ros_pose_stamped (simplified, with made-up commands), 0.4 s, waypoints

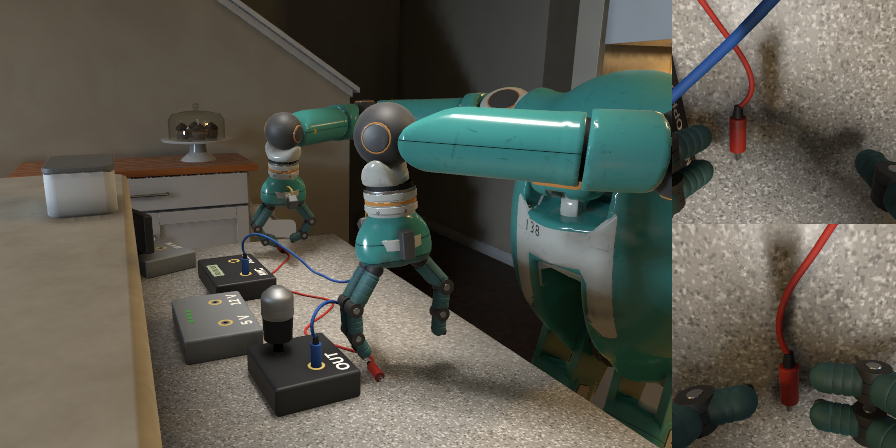R 468 -406 931, -4 -15 -99, 99 -13 -2, 27, tips 0 -23 130, 12 21 131, -12 21 131. L 540 113 961, -7 7 -100, -98 16 8, 85, tips 0 52 146, 12 -50 146, -12 -51 147. Base. Camera 902 615 1250, -47 -85 -24, -88 48 0
right_pose: {position: {x: 0.4678, y: -0.4057, z: 0.9307}, orientation: {x: 0.749, y: 0.659, z: -0.063, w: 0.044}}
right_gripper: {position: 0.0267}
right_thumb: {thumb_x: 0.0000, thumb_y: -0.0225, thumb_z: 0.1297}
right_index: {index_x: 0.0115, index_y: 0.0214, index_z: 0.1307}
right_middle: {middle_x: -0.0115, middle_y: 0.0211, middle_z: 0.1310}
left_pose: {position: {x: 0.5405, y: 0.1131, z: 0.9614}, orientation: {x: 0.645, y: -0.763, z: -0.048, w: 0.003}}
left_gripper: {position: 0.0850}
left_thumb: {thumb_x: 0.0000, thumb_y: 0.0516, thumb_z: 0.1457}
left_index: {index_x: 0.0115, index_y: -0.0503, index_z: 0.1463}
left_middle: {middle_x: -0.0115, middle_y: -0.0506, middle_z: 0.1467}
base: {forward: 0.0000, left: 0.0000, turn_left: 0.000}

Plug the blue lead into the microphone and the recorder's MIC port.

right_pose: {position: {x: 0.4685, y: -0.4054, z: 0.9314}, orientation: {x: 0.749, y: 0.658, z: -0.059, w: 0.045}}
right_thumb: {thumb_x: 0.0000, thumb_y: -0.0229, thumb_z: 0.1295}
right_index: {index_x: 0.0115, index_y: 0.0219, index_z: 0.1310}
right_middle: {middle_x: -0.0115, middle_y: 0.0219, middle_z: 0.1310}
left_pose: {position: {x: 0.5405, y: 0.1131, z: 0.9574}, orientation: {x: 0.635, y: -0.771, z: -0.047, w: 0.002}}
left_thumb: {thumb_x: 0.0000, thumb_y: 0.0511, thumb_z: 0.1449}
left_index: {index_x: 0.0115, index_y: -0.0503, index_z: 0.1464}
left_middle: {middle_x: -0.0115, middle_y: -0.0502, middle_z: 0.1467}
base: {forward: -0.0006, left: 0.0001, turn_left: 0.000}
